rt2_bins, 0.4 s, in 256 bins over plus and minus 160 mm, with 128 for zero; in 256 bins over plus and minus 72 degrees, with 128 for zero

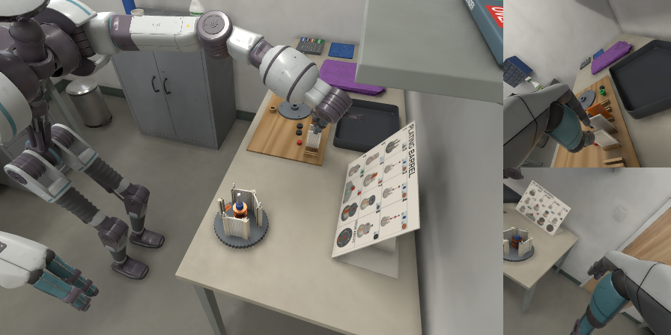R 515 -496 340, 0 0 -100, 100 0 0, 119, tips 21 -14 152, 30 130 154, 6 130 155. L 911 315 137, -15 13 -98, 22 -96 -16, 4, tips 21 -41 153, 24 -75 155, 9 -55 93. Base. Camera 915 -585 844, -20 65 -73, 96 27 -2

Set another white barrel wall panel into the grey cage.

0 128 128 128 128 128 128 0 128 128 128 128 128 128 128 128 128 127 129 112 128 128 128 247 128 128 128 128 128 128 128 128 128 128 128 128
